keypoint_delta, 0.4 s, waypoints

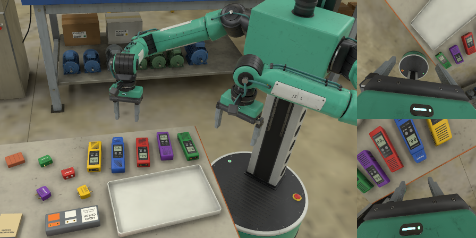R -135 849 1043, 2 99 -15, -99 4 14, 62. L 212 691 803, 0 100 0, -81 0 59, 110. Camera 929, 4 63 78, 100 -6 0

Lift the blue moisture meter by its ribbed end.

R499507292496496616494492583 L500500501500499500500500499
